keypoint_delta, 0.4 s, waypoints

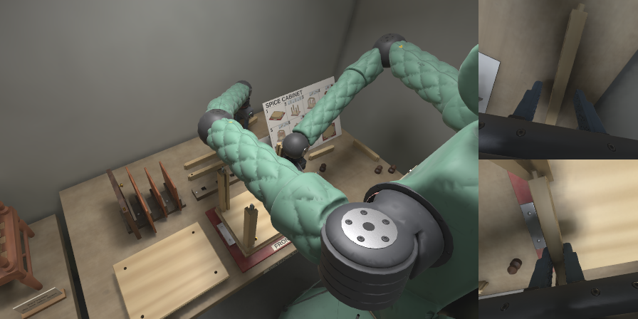R 198 885 684, 0 100 1, -85 0 -53, 17. L 23 952 1107, 0 100 -1, -72 1 70, 48. Base. Camera 998, 1 74 67, 100 -1 0

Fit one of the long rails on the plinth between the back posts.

R501394499514501509485501491 L501522499528499474471501530 B500500500
